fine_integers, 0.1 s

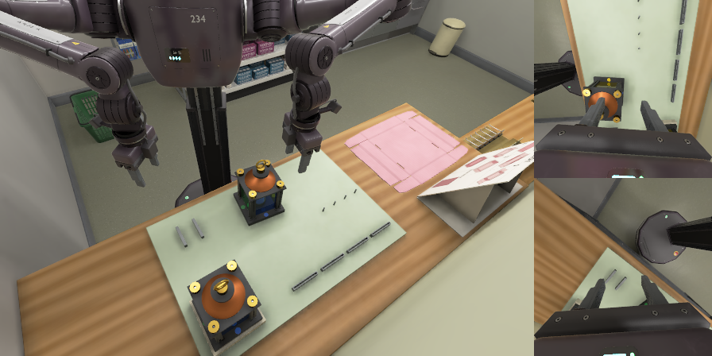R 390 -123 237, 0 0 -100, -94 33 0, 65. L 398 273 274, 0 -1 -100, 95 31 -1, 64. Base. Camera 888 112 818, -62 11 -78, 10 99 6
39019,-12262,23691,-18148,25616,2,6484,39823,27297,27398,18449,25427,-120,6394,0,0,0

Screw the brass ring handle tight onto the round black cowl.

39040,-12263,23687,-18141,25607,3,6484,40542,29284,27188,18469,25453,-77,8042,1,0,-3
